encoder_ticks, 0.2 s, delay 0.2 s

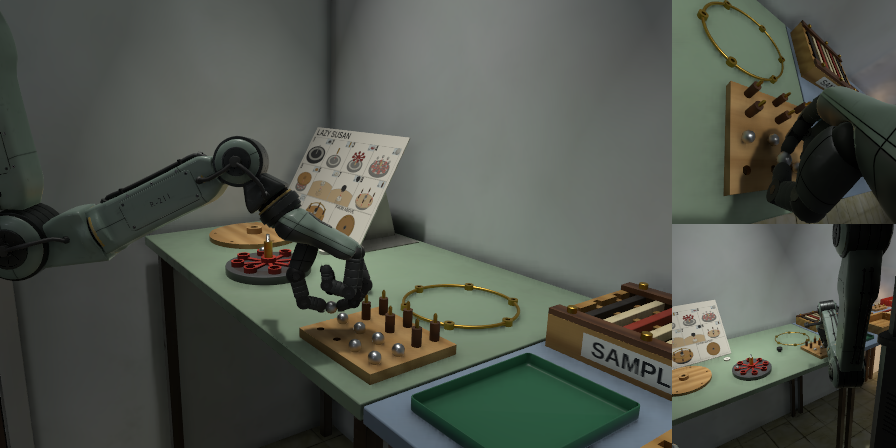R joints 36 1 115 -8 -77 -4, 471 -315 52, -7 -16 -98, 80 -60 4, 5, tips 22 37 129, 24 70 131, 8 52 81, -13 49 72. Torso joints 610. Base. Camera -20 -947 380, 60 77 -23, 79 -62 1
2463,2062,3358,1953,1174,2002,5,22,37,129,24,70,131,8,52,81,-13,49,72,610,0,0,2048

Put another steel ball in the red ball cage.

2357,2026,3436,1977,1120,2000,0,23,41,127,25,66,129,8,52,78,-13,50,69,610,0,0,2048
